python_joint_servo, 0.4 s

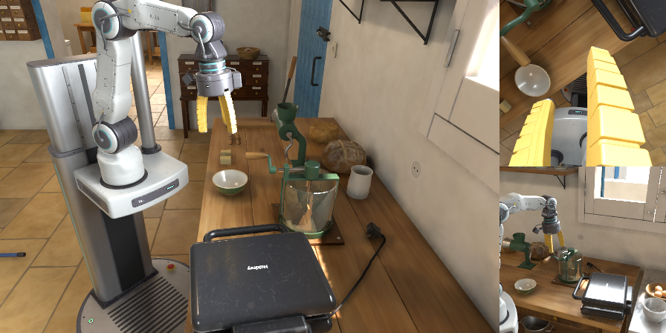R joints -20 8 91 75 -6, 411 127 340, 10 4 -99, 43 -90 1, 69. Torso joints 511. Camera 993 -407 672, -58 65 -49, 74 67 2
arm.servo_j([-0.343, 0.138, 1.582, 1.312, -0.104])
arm.gripper.move(0.069)
torso.move(0.511)

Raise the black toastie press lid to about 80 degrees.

arm.servo_j([-0.230, 0.215, 1.768, 0.968, -0.491])
